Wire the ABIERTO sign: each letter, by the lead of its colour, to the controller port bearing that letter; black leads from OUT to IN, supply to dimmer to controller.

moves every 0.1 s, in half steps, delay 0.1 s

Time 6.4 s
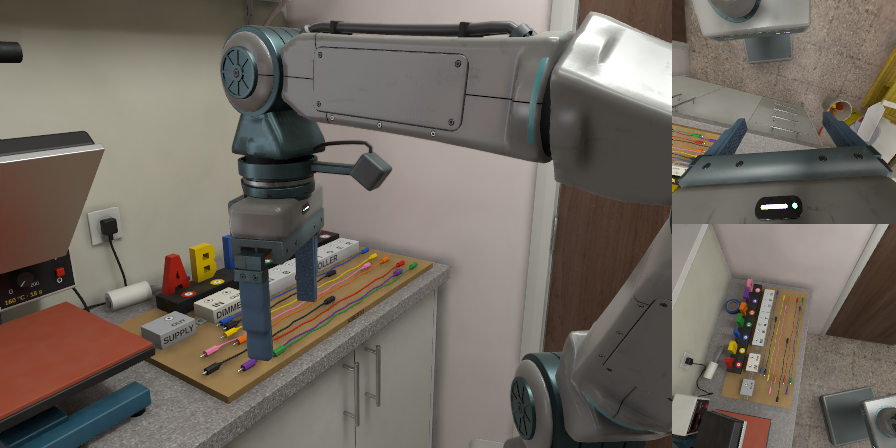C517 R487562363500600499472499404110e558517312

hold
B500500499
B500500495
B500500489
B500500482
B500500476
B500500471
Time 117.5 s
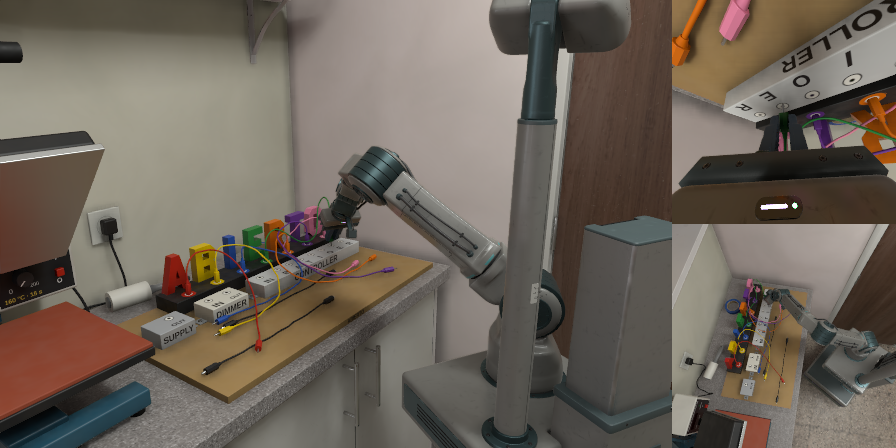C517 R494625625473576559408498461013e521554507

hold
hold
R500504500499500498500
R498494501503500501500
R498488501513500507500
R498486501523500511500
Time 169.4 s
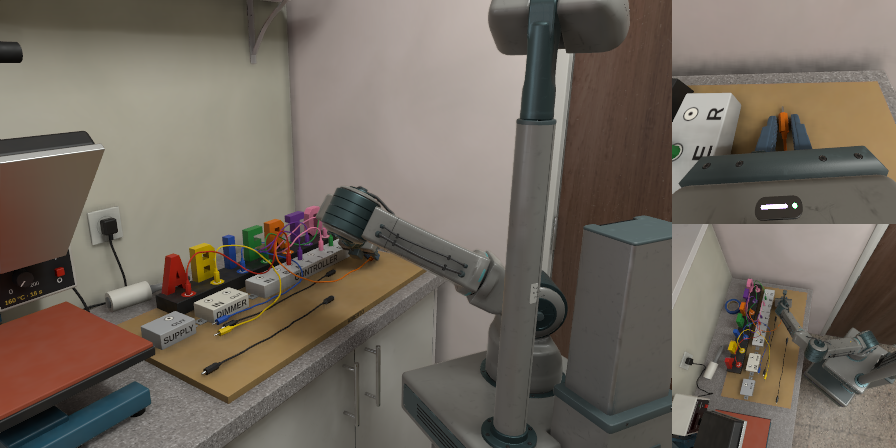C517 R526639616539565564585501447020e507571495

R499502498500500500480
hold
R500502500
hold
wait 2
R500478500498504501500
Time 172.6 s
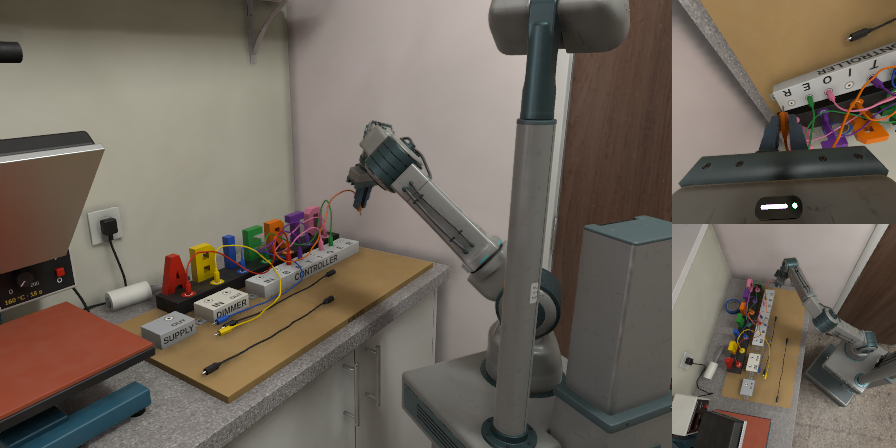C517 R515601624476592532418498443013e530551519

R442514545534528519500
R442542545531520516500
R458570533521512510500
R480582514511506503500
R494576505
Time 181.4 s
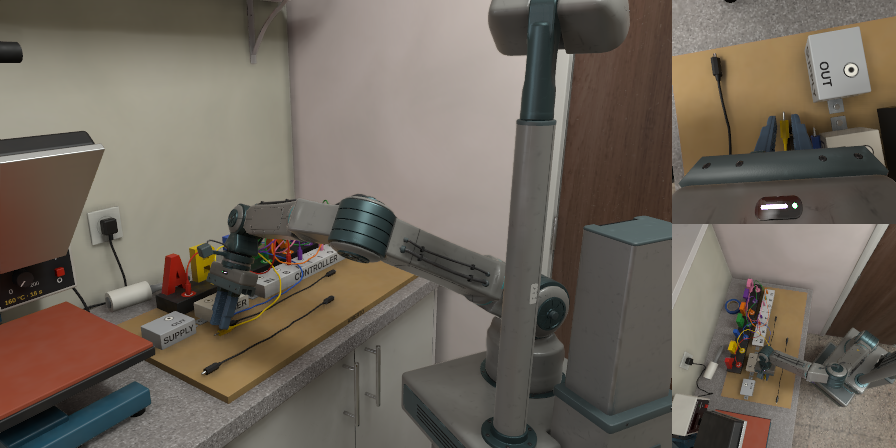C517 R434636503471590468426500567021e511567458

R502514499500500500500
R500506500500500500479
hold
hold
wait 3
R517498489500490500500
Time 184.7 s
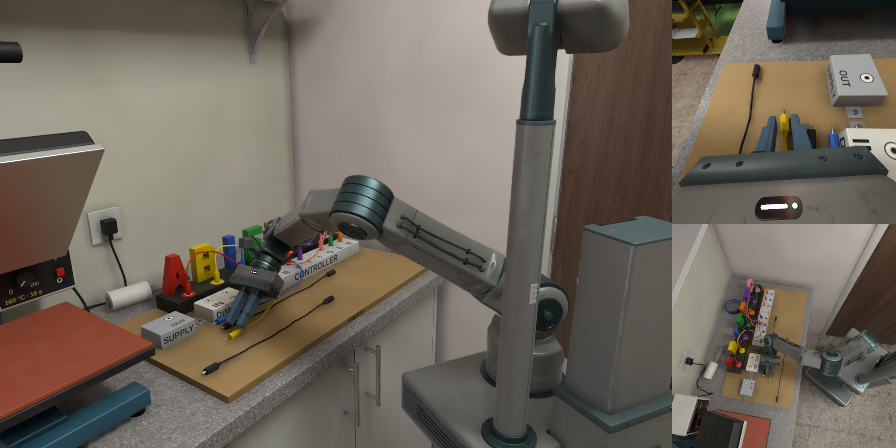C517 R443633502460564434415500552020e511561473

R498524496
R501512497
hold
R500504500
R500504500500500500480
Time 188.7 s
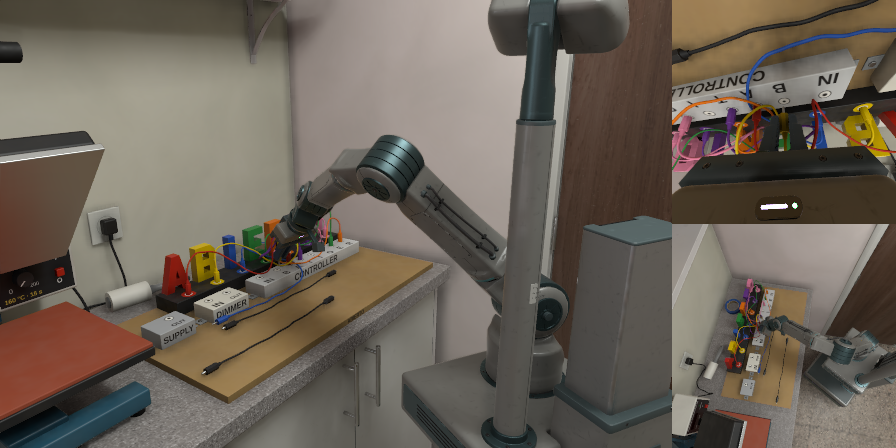C517 R460622576454578544429498429013e524545476

R492510502
hold
hold
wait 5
R501500502503500501500
R503500501
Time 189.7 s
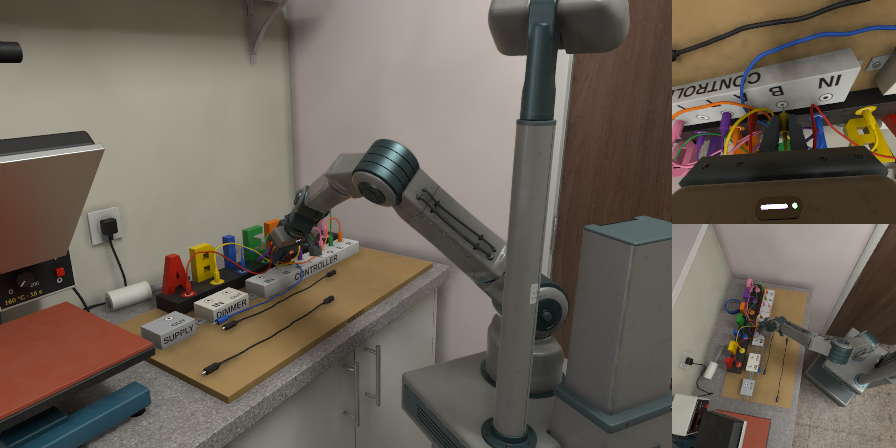C517 R458624577454577544429498429013e522547478

R503504501
R500508500
R500512500
R500514500
hold
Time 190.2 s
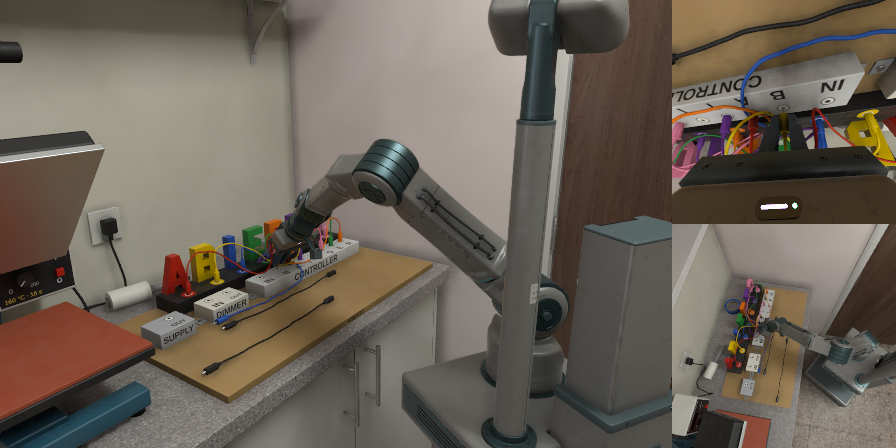C517 R458626577454577545429499429013e522547478

hold
hold
R500516500
R500524500
R500526500498500496500
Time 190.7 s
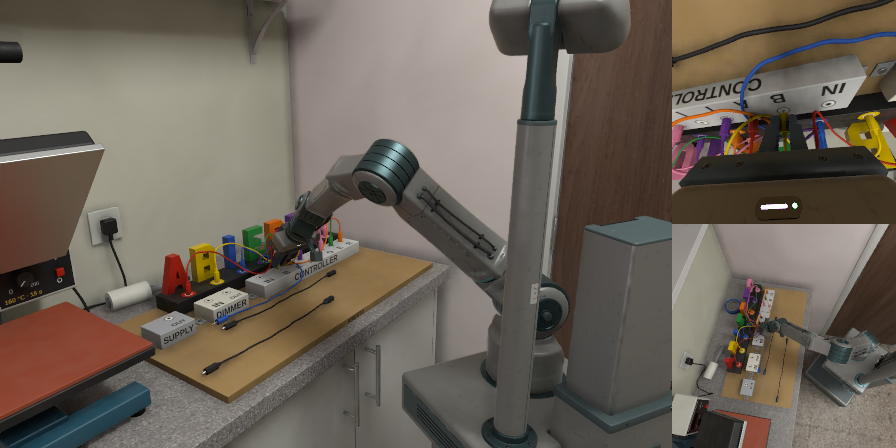C517 R458627577453576545429498429013e522547478

R500530500495500496500
R502532499495500494500
R502526499
R502528499
R502526499
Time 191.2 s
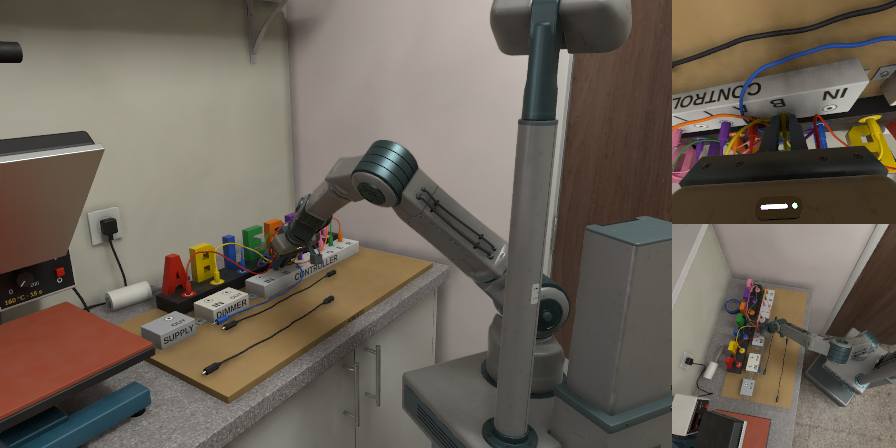C517 R458629577454576545429499429013e521548479

R502518499495500496500
R500508500496500497500
R500502500499500498500
R500498500
hold
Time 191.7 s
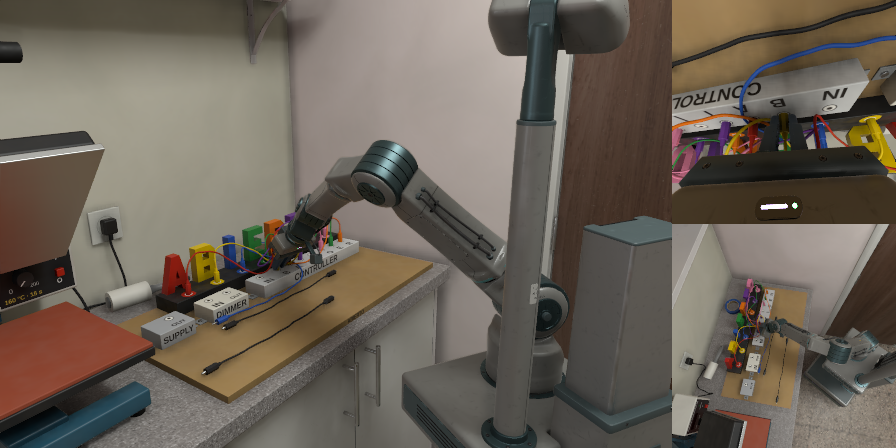C517 R458629577454576545429499430013e522548478

hold
R501496502500500500510
R501496502500500500508
hold
hold
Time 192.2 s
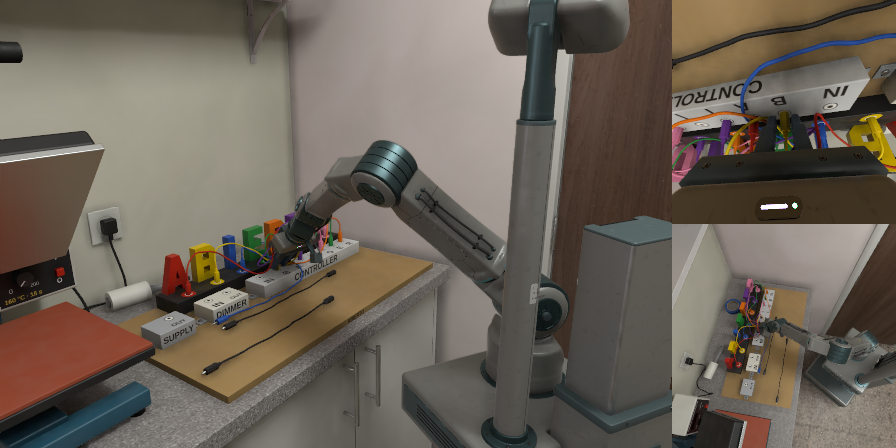C517 R458628577454577545429499430021e522548478

R505492493
R518472482
R534450465496504497500
R548434449492510493500
R550432434486518487500
R549436425480526483500
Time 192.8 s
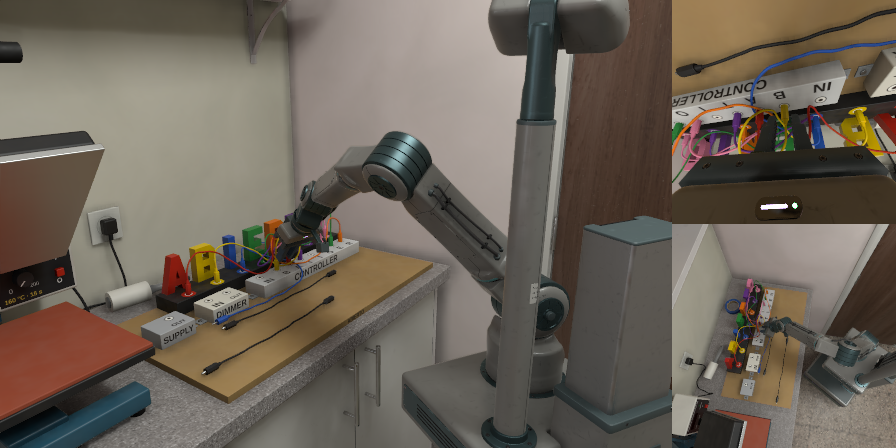C517 R465619570457579544427499432021e527542470

R542446425475532481500
R534458426469536480500
R524468432467540479500
R514478435463542481500
R505484439462540483500
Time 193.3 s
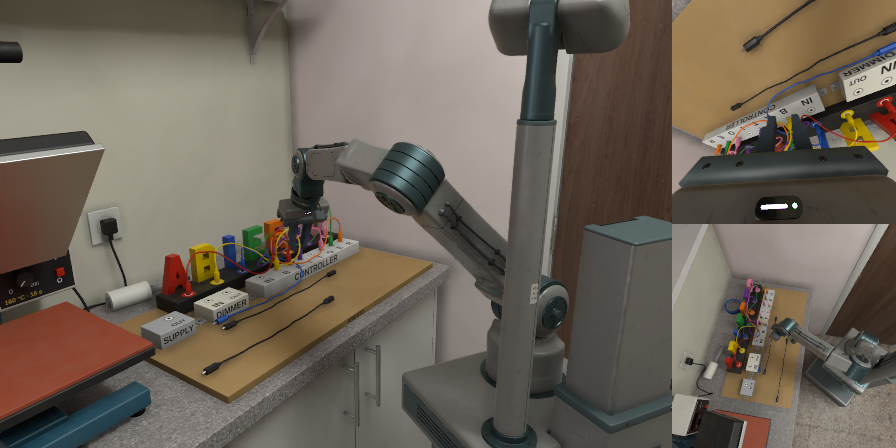C517 R475605550483593531410498456021e528546455

R500488442462540488500
R493494443460540491503
R487498444459540494500
R484502450460542496500
R479504450460542500500
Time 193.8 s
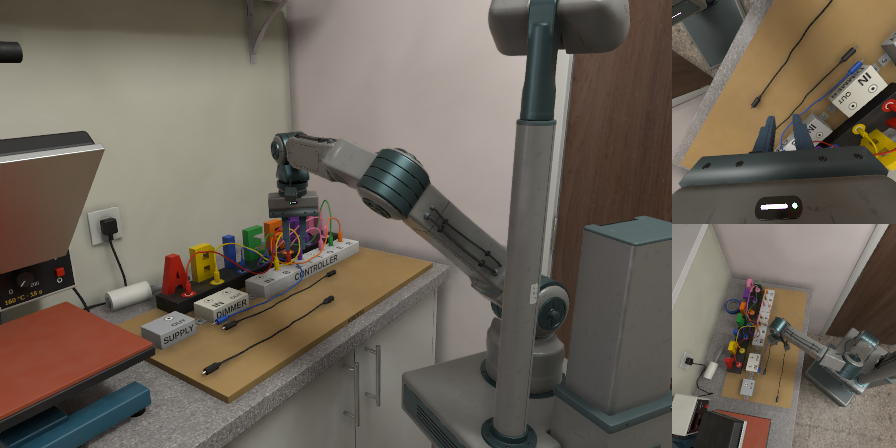C517 R474602534499600499400499492024e523549461

R474508453459540503500
R471512456459538507500
R467518461461540511500
R463524463462540513500
R459530467463540515500
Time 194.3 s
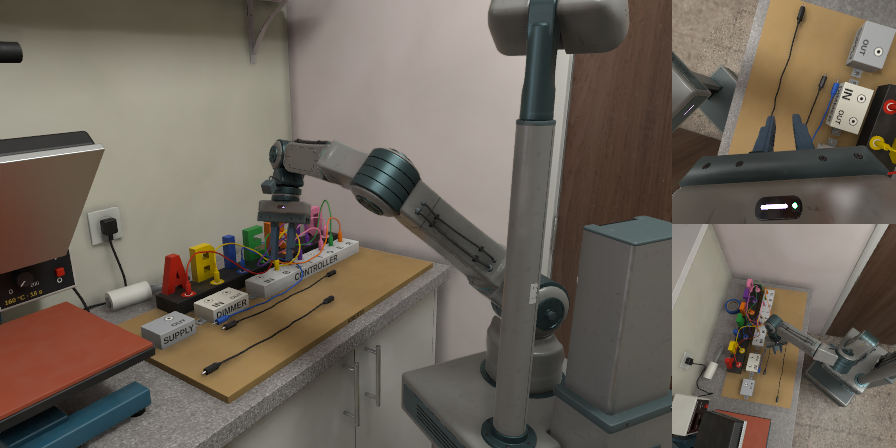C517 R467605522488593464405500530024e521549468

R451538474466538517500
R445550481470538520500
R440560488472536521500
R442564496476530519500
R446562505483524515500
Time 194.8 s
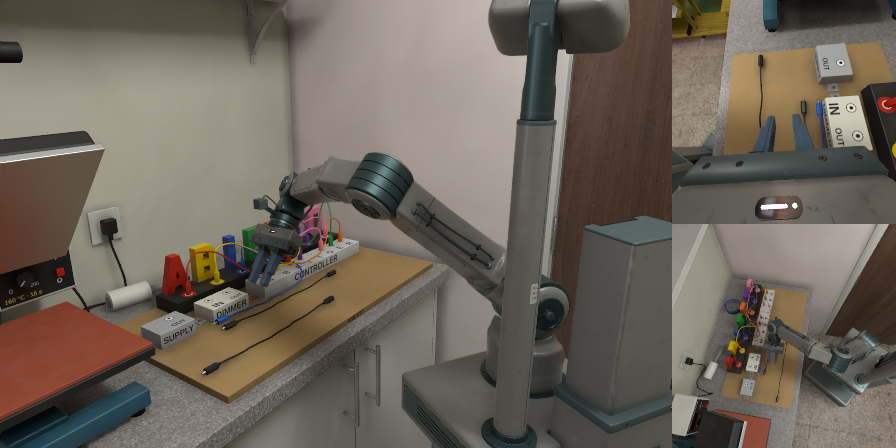C517 R453617515459574447421500562024e518552471

R457552508489516510500
R471540508493510508500
R483526506
R493510504
hold
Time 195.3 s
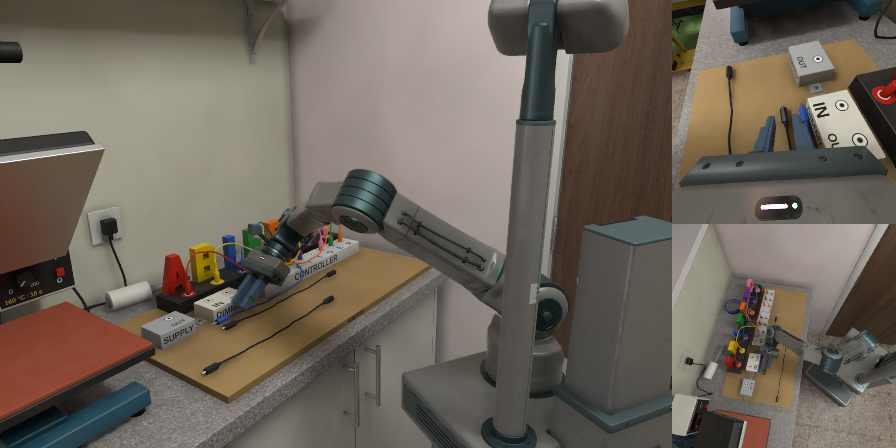C517 R443629517445564446430501572024e512559475

hold
hold
hold
R491506487500492500496
R480514474500486500500
R477526473500486500500
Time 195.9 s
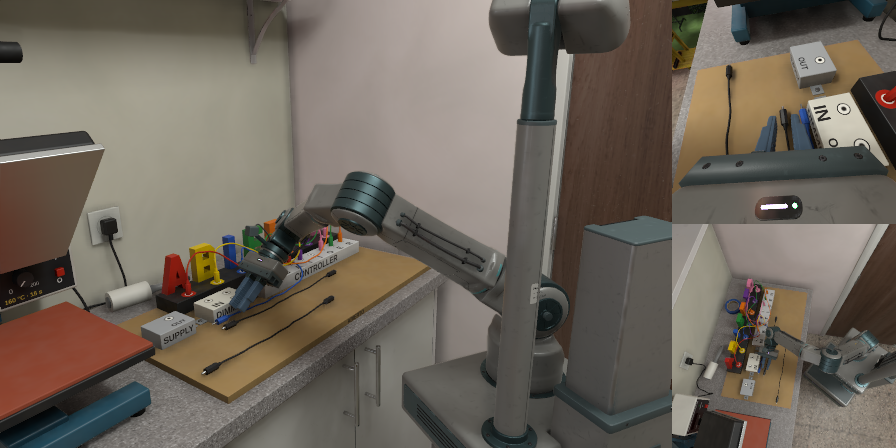C517 R441630515447564444428501569020e512560476

R484532481500492500500
R493532490500496500500
R497524495
R500514500
R500506500
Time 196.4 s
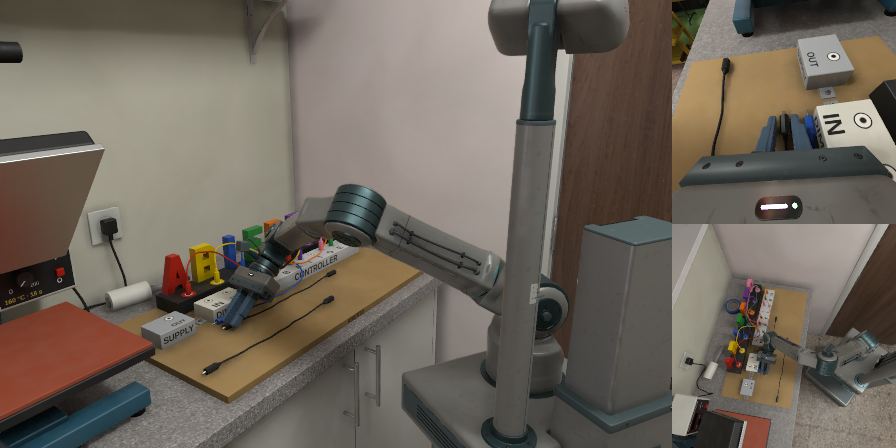C517 R438638511450564441424501565020e509566476

hold
hold
R502500499500500500480
hold
hold
hold
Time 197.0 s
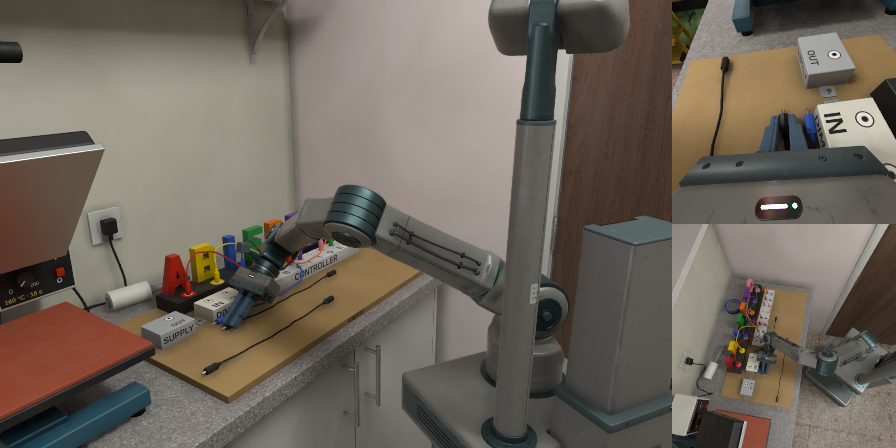C517 R438638511450564441424500565013e508566476

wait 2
R503478496502498499500
R508454489505494497500
R521436476515484490500
R531436464522476482500
R535444459530470480500
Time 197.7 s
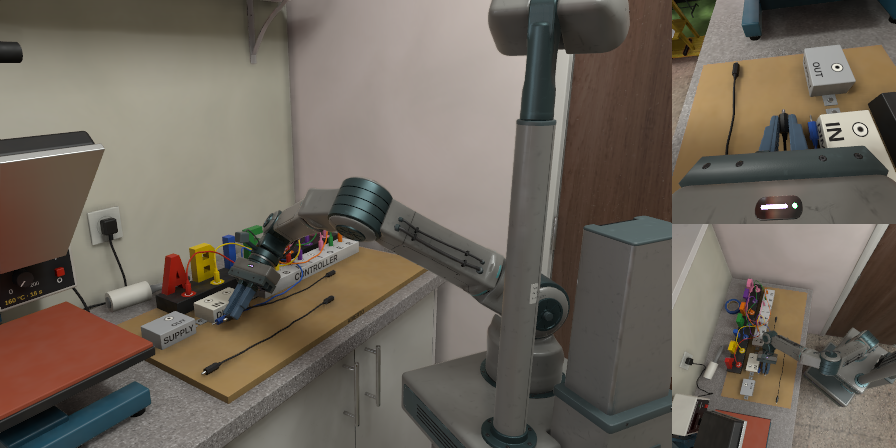C517 R440630509456569442420500560013e511561472

R536454461535468480500
R535462467539466480500e517494440
R530466476540466482500
R525470487539466484500
R521472501541466488500
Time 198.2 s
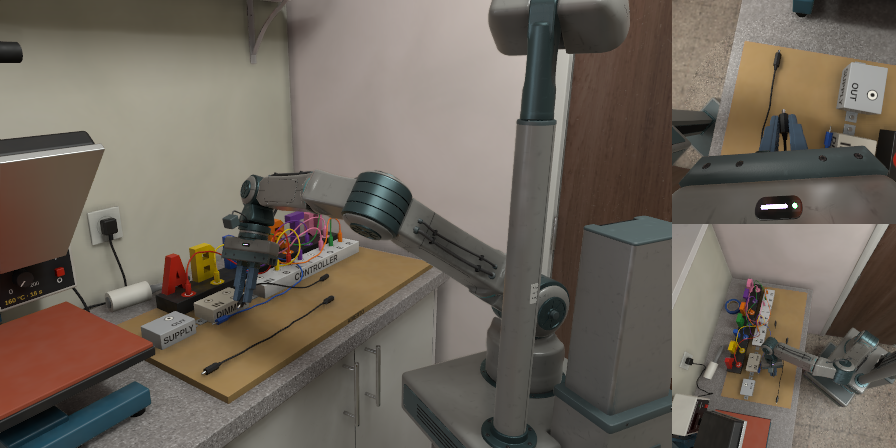C517 R449618499485591460406499534013e517557457

R514474513542466490500
R508474521544466493500
R501474533543466496500
R495472543544468498500
R487474554544470502500
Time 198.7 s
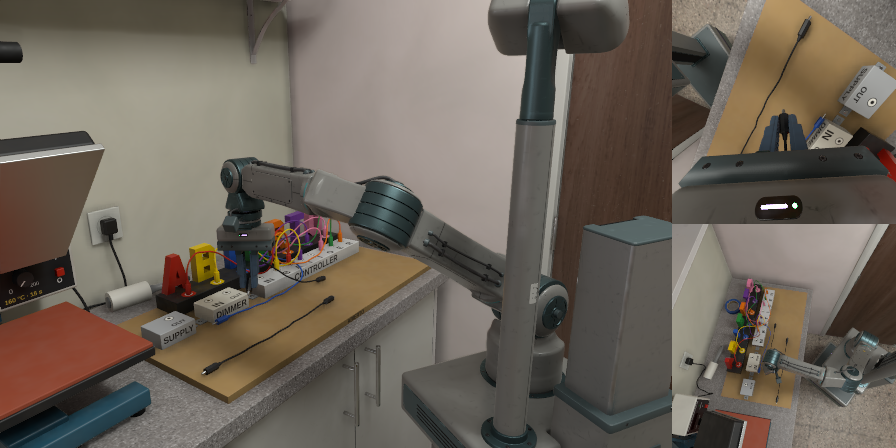C517 R453611502499600493400499506013e520559448

R479474560545470504500
R470472569544472507500
R460474576543474509500
R451482581539476511500
R446490584538480512500
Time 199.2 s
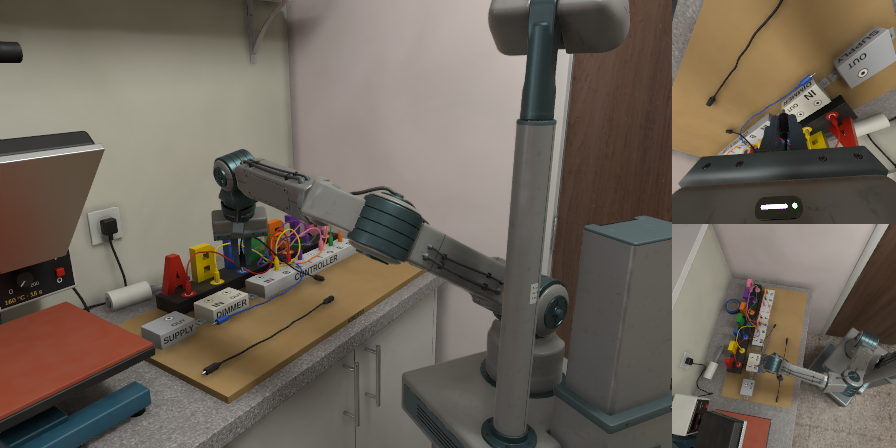C517 R446604521491593536403500475013e518563444

R443516581536484513500
R446544570529486512500
R464568548518490509500
R483578524509496504500
R496574506
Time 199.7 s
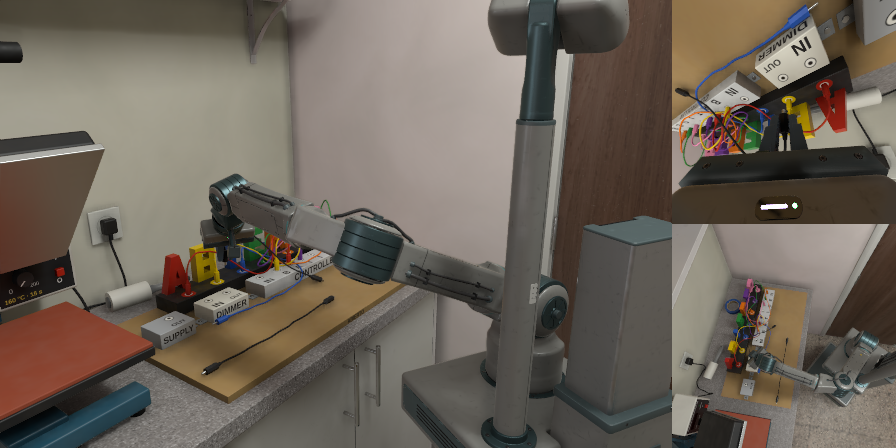C517 R433608539476579557408500462013e512573446

R501560502501500502500
R501542502
R500526500
R499514498
R502504499
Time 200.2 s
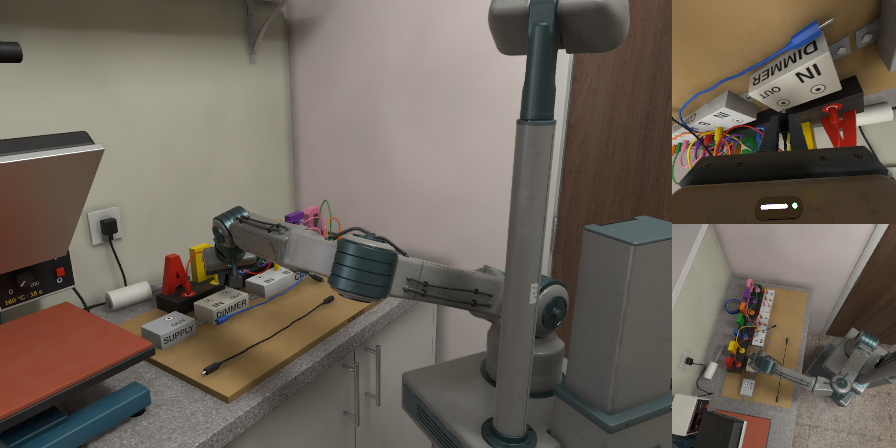C517 R432625541474577559408499461013e510579444

hold
hold
hold
R500502500
R500504500
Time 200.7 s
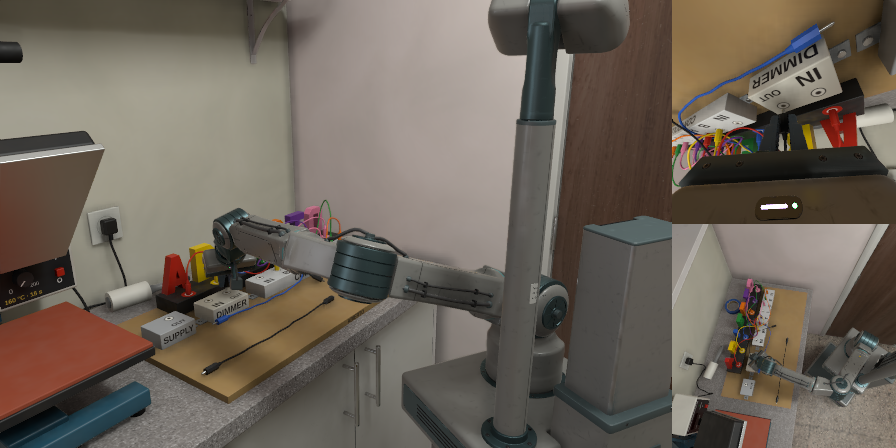C517 R432625541474577559408499461013e510579444

R501508502
R501510502
R500516500497500499500
R502520499
R502518499497500499500
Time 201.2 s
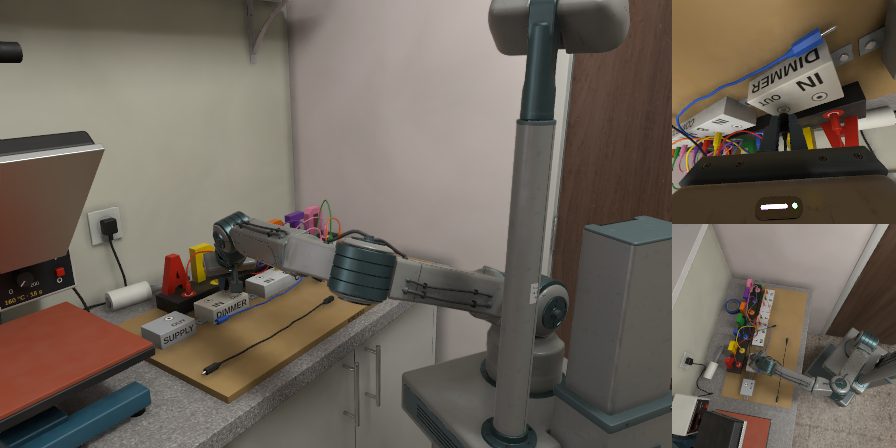C517 R432627541474577559408499461013e510580444

hold
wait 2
R502514499
R502520499e494514501
R502528499
R502530499495502496500
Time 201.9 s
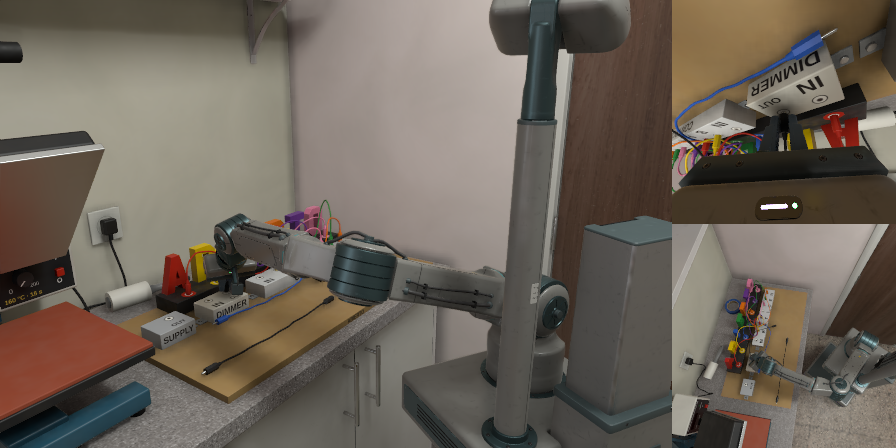C517 R432629541473577559408498461013e509581444

R502526499494500496500
R502528499
R502526499
R502516499495502496500
R502506499496502497500
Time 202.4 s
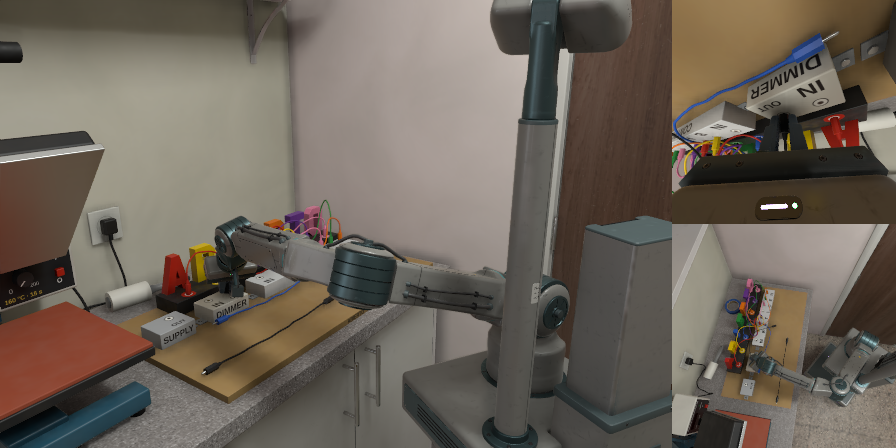C517 R432629541473576559408498461013e509582443

R502500499499500498500
R502496499
R501494502
hold
hold
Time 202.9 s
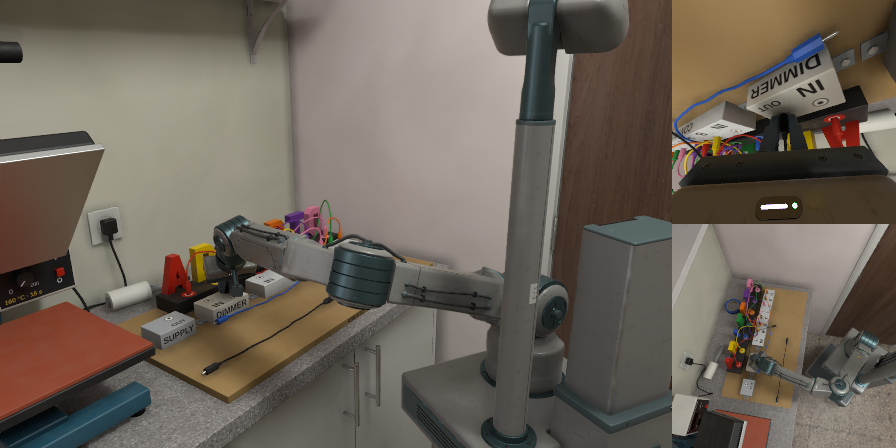C517 R432629541474577559408499461013e509581444

R502498499
hold
hold
hold
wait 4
R500500500500500500510
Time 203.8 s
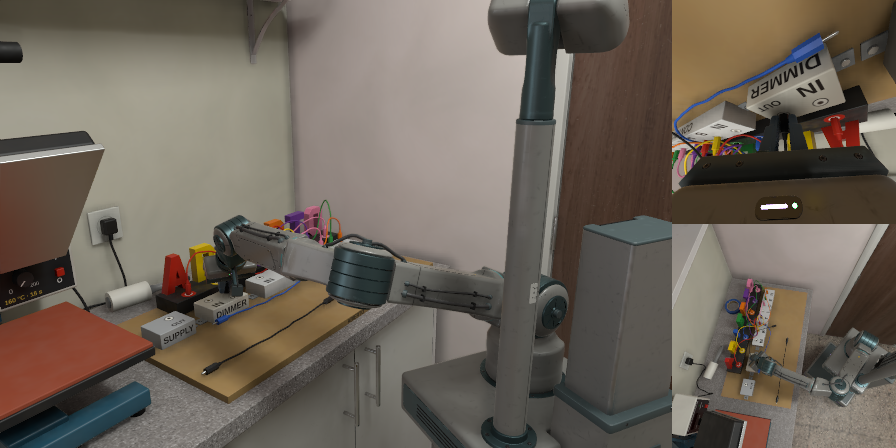C517 R432629541474577558408499461013e509581444

R500500500500500500508
hold
hold
R504494498
R511474486
R522452469
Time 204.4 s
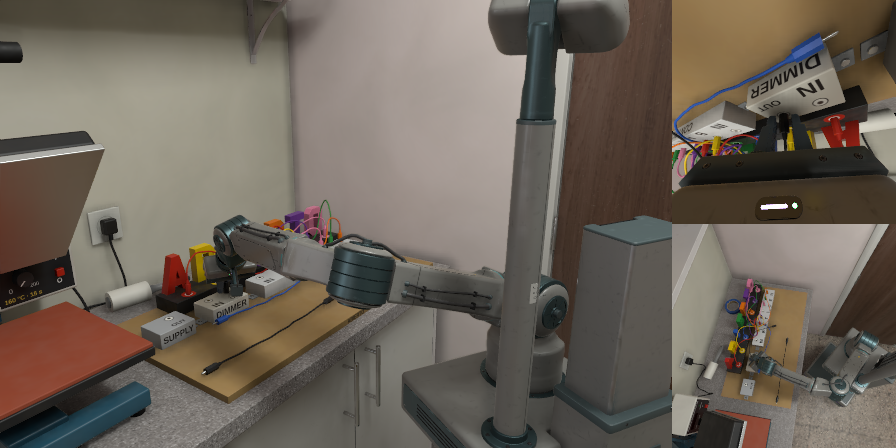C517 R432629541474577558408499461021e509581444

R539434453496494497500
R557426449491488496500
R576430455485480492500
R589438468481474489500
R593452484477468485500
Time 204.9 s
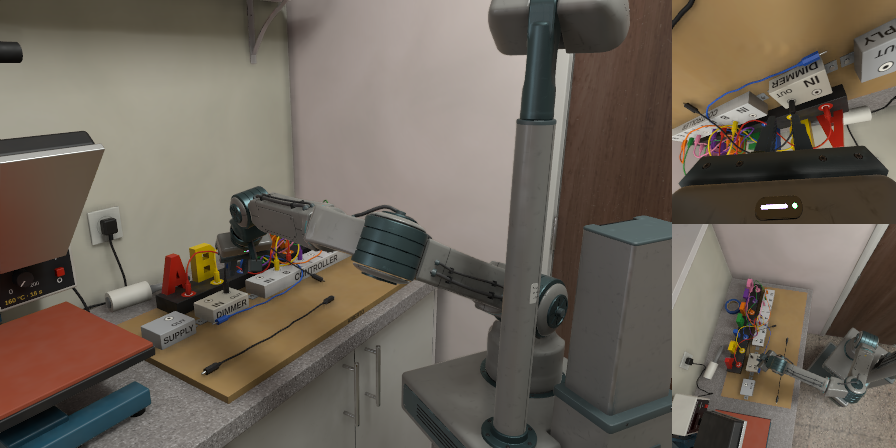C517 R444612529471581551412499453021e522564435

R592466500474464480500
R585476517475460477500
R581484526476460474503
R575492536477460473500e514456580
R567498544478458471500
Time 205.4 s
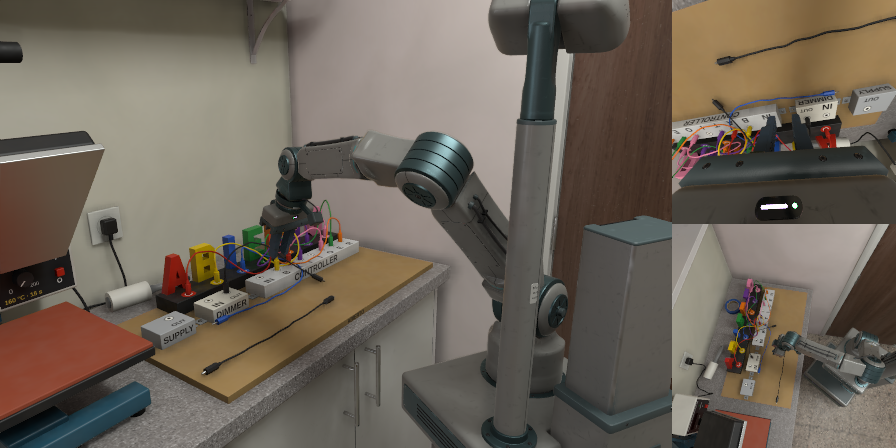C517 R467603530474594522433499426024e538539449

R562504551482458469500
R556510557485460470500
R547518561486460469500
R537528569487460466500
R525538575492460466500
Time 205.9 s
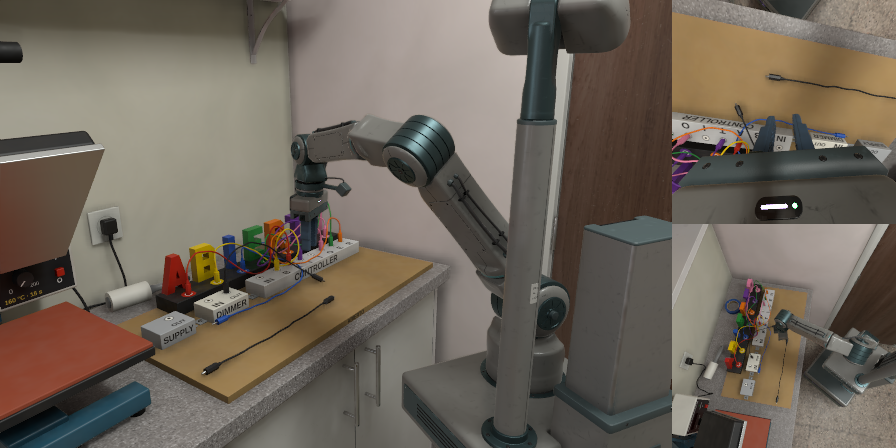C517 R483605544497600501466500406024e533537470

R513548579495462469500
R497558582497466472500
R483566581499472476500
R475564569500480482500
R473552552501486488500
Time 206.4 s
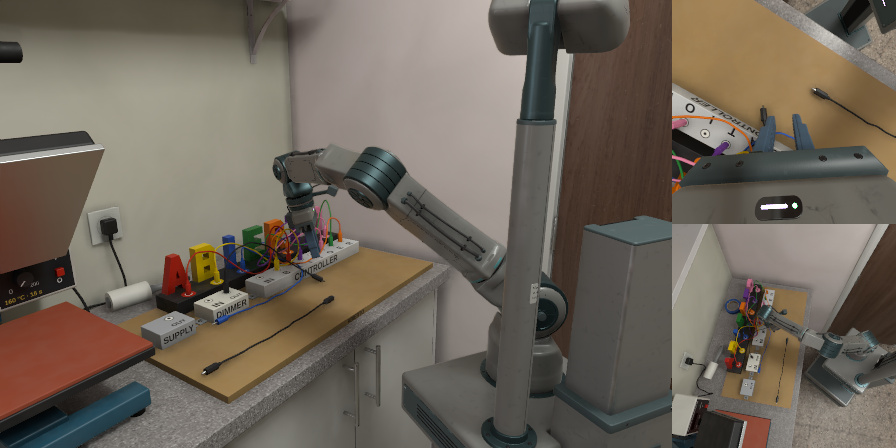C517 R486617563523597499497499400024e517554491

R476538537502492495500
R482526523501494497500
R492512511
hold
R500500500
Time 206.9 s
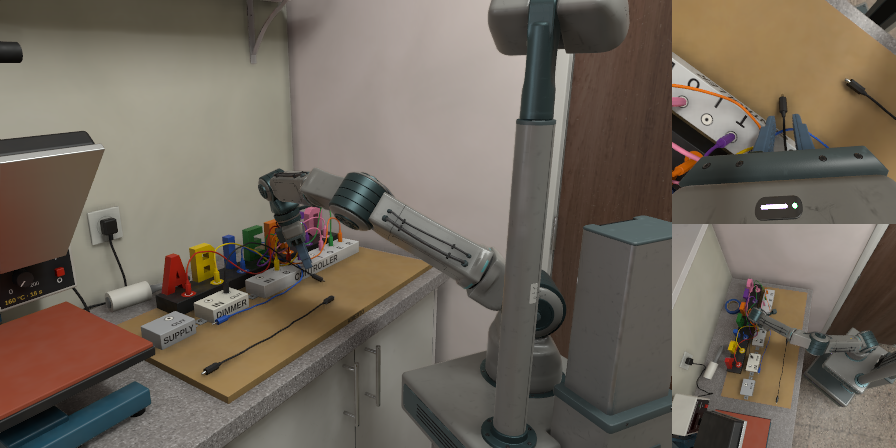C517 R480628574532595502507499400024e511566501

hold
hold
hold
R516506501500500500496
R530516502
R530526502
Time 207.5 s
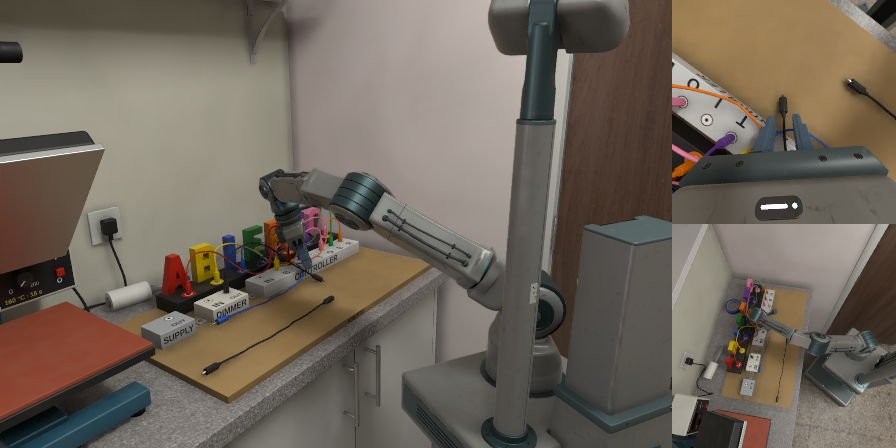C517 R481629574531595502507499400020e511565500

R521534501
R512532501
R505524502
R503514501
R500506500
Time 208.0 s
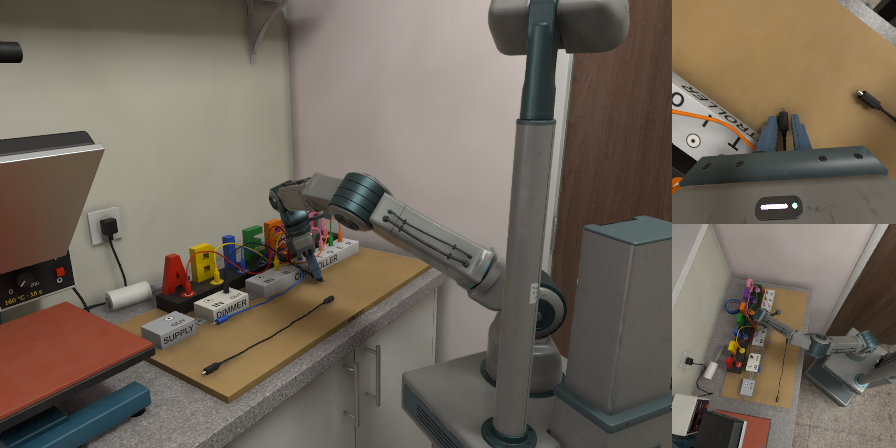C517 R486636575531595502507499400020e511565498

hold
R500500500500500500480
hold
hold
hold
